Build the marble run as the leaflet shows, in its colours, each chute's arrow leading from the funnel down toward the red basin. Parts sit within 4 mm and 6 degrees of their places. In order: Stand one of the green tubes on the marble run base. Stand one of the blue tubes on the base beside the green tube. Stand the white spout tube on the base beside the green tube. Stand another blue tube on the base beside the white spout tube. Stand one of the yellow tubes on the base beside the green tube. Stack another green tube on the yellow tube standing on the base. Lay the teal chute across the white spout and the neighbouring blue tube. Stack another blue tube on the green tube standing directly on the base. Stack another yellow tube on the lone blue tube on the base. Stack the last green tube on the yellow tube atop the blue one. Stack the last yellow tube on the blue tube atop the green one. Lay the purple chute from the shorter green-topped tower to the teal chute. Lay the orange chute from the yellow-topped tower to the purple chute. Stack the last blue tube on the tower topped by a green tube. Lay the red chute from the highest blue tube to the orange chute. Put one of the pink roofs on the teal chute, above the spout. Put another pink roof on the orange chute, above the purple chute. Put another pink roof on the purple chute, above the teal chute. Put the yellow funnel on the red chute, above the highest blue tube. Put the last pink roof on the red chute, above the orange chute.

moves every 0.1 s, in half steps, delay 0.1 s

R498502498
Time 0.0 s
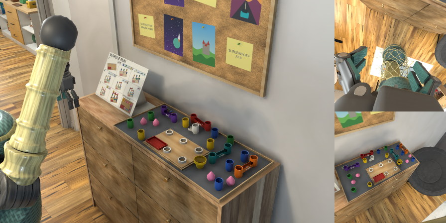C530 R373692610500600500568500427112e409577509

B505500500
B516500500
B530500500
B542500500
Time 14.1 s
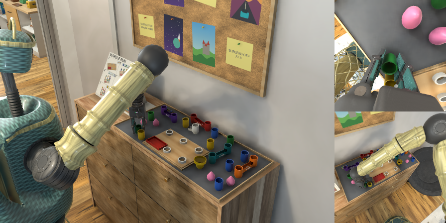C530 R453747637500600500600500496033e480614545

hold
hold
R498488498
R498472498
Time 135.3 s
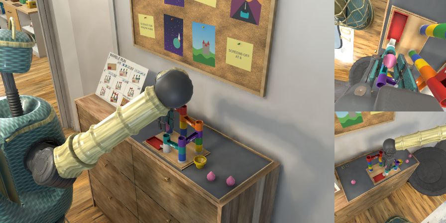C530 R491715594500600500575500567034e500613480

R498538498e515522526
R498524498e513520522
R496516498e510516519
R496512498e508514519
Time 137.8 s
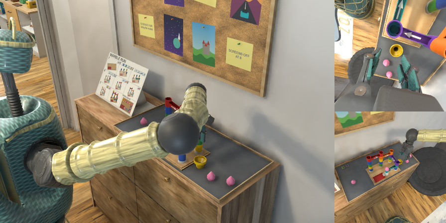C530 R526715559500600501575500567055e502630441

R561558433e513546477
R546568449e517540494
R530572467e519530510
R514558484e516516520
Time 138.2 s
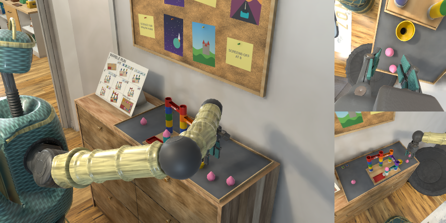C530 R539726545499600501575500567055e504641430

R500536496e513506526
R496514500
hold
hold
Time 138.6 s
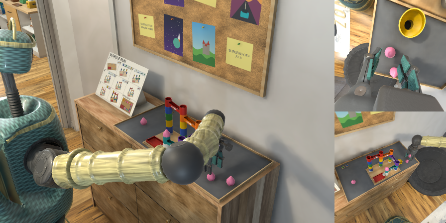C530 R541735543500600500575500567055e505644430

hold
hold
R496500498
hold
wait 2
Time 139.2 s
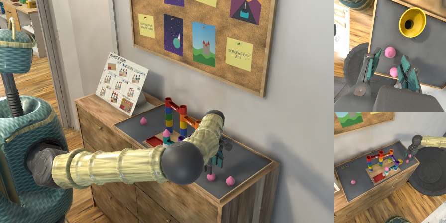C530 R541735543500600500575500567055e505644430

R496512500
R494528501
R492544501
R492552499
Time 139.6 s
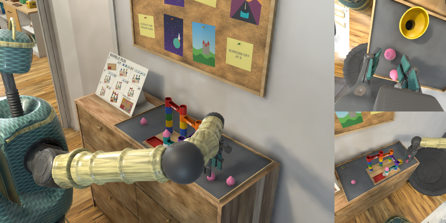C530 R541740543500600500575500566055e505645431

R494540499e517510528
R496524500500500500460e515508526
R496510500500500500460
R496504500500500500460
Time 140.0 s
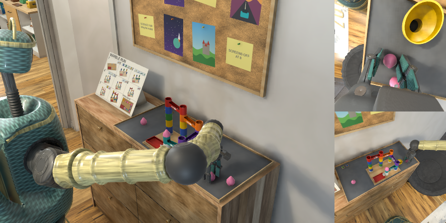C530 R540747543500600500575500567039e507647433

R496502498500500500490
R498502498500500500490
R498502498500500500490
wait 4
R498486500
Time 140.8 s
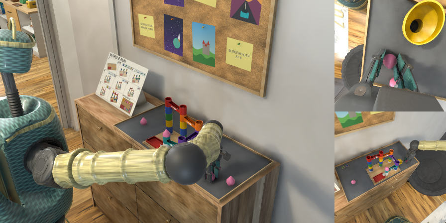C530 R540748543500600500575500567034e507647433

R498468502
R492442517
R487422537e503462545
R483412554e505454561
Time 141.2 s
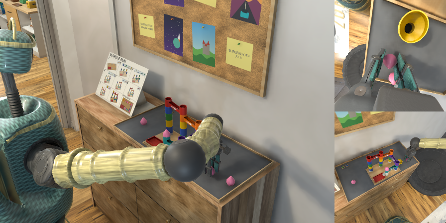C530 R540738546500600500575500567034e506644433

R482414564e505448573
R484416569e505448579
R481418572e502452581
R481420574e500454585
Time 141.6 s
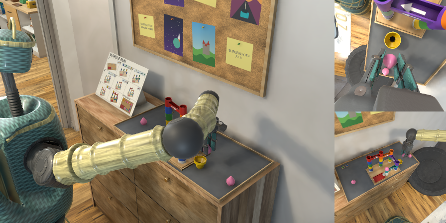C530 R536719560500600500575500567034e505633444

R479422574e498456586
R479422576e497458588
R478426578e495462590
R481436572e496470586
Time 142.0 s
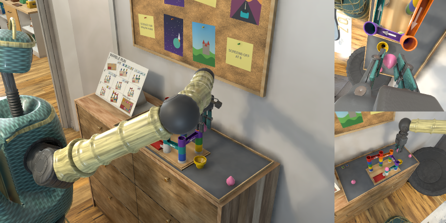C530 R532702577500600500575500567034e503622458

R484448565e496478580
R486468547e500488564
R490488529
R494498513
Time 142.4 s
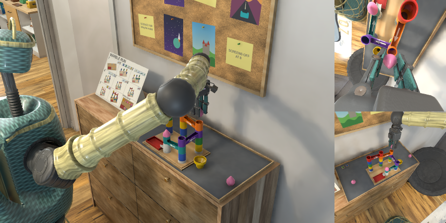C530 R529692590500600499575501567034e501616471

hold
hold
hold
hold
hold
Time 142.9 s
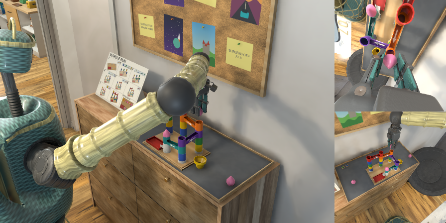C530 R529692591500600500575500567034e501616473

hold
R498514498
R500530496
R500542496
R500544498
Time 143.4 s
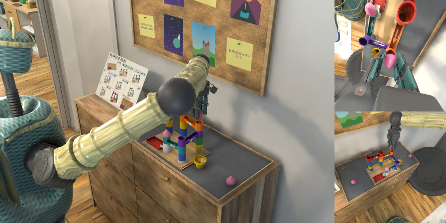C530 R529695591500600500575500567034e502616473

R500536498
R498524498
R496514498e512516518
R496510498e512516520
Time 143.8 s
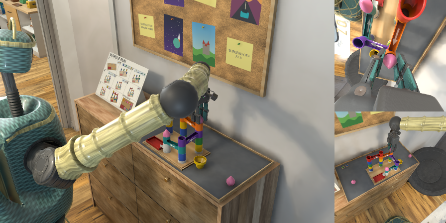C530 R530703591500600500575500567034e503618474

hold
R498504500
hold
R496502500
